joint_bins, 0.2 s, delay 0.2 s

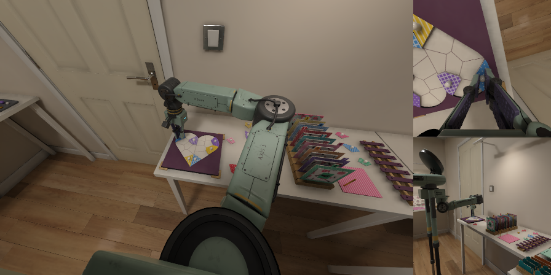R joints 24 100 -91 101 -81 88 -86, 680 228 32, 0 0 -100, 29 96 0, 9. Torso joints 610. Base. Head 10 48. Camera 234 14 538, 66 12 -74, 17 -98 0

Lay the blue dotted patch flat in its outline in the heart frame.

128 128 128 128 128 128 128 48 128 128 128 128 128 128
